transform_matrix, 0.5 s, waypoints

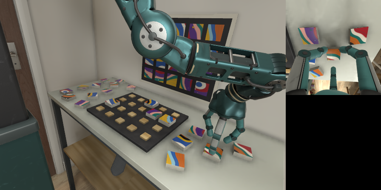R 342 -297 890, 0 0 -100, -41 -91 0, 62, tips 0 -27 153, 24 14 153, -55 32 153. Base. Camera -110 -359 1194, 70 59 -41, 66 -75 6
matrix: 0.911 -0.413 0.004 0.342 -0.413 -0.911 -0.002 -0.297 0.004 0.000 -1.000 0.890; gripper: 0.062; thumb: 0.000 -0.027 0.153; index: 0.024 0.014 0.153; middle: -0.055 0.032 0.153
base: 0.000 0.000 0.000

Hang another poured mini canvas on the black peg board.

matrix: 0.911 -0.413 0.003 0.342 -0.413 -0.911 -0.001 -0.298 0.004 0.000 -1.000 0.863; gripper: 0.063; thumb: 0.000 -0.028 0.152; middle: -0.055 0.031 0.153
